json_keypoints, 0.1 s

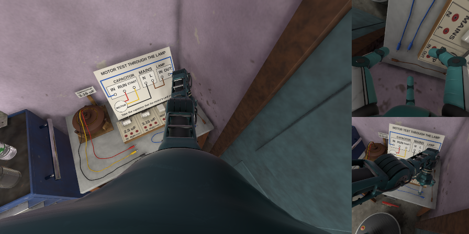R 555 -24 119, 6 -10 -99, 92 39 2, 95, tips 0 -60 153, 47 27 153, -47 27 153. Camera 96 5 888, 49 4 -87, 8 -100 0
{"arm": {"points": [547.2, -12.4, 238.3, 501.7, -46.3, 117.8, 608.2, -1.7, 120.4], "thumb": [0.0, -60.3, 152.9], "index": [46.7, 27.0, 152.8], "middle": [-46.7, 26.9, 152.8]}}

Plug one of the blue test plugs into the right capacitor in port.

{"arm": {"points": [547.4, -14.8, 237.6, 515.2, -56.6, 119.4, 598.2, -6.3, 118.8], "thumb": [0.0, -52.3, 152.9], "index": [36.7, 21.0, 152.8], "middle": [-36.7, 21.0, 152.8]}}
